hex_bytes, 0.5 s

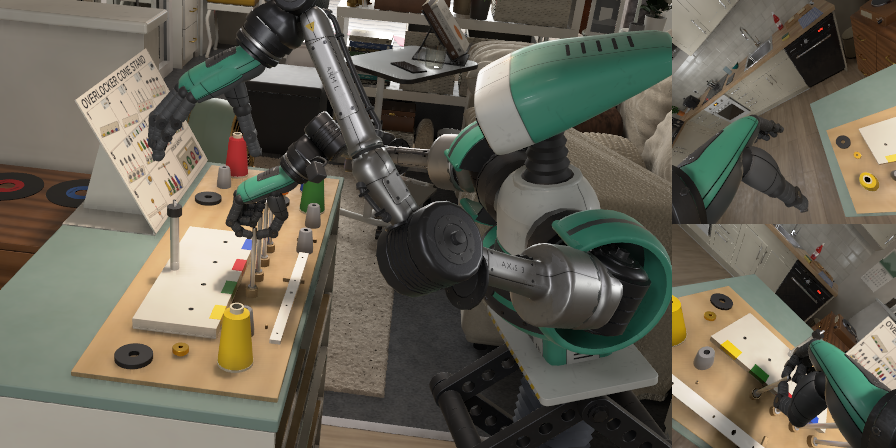R -92 650 1292, -6 100 -1, -100 -6 -4, 0, tips 18 36 106, 19 55 108, 7 44 74, -10 40 66, -22 39 59. L -132 376 997, 0 100 0, 99 0 15, 96, tips 15 12 123, 21 -106 124, 4 -106 125, -13 -107 122, -28 -104 102. Base. Camera 1627, 3 43 90, 100 -8 0

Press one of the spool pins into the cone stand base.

87A88F65C7F87F77F2FFF8108697C08177947C68018017D18017FF7C780A8077DD800800800800800800000800800800800800800800800800800800800800800800800800800
